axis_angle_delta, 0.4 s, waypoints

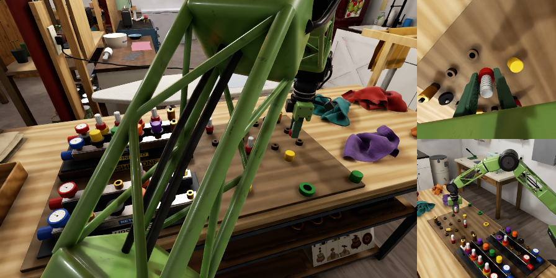R 966 -205 928, 0 -1 -100, -98 -18 0, 29. Base. Camera 272 -137 1367, 76 27 -59, 33 -94 0

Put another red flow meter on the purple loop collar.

position: -10.2 10.5 1.9; rotation: 0.03 0.03 1.00 22.5; gripper: 1.9
base: 0.0 0.0 0.0
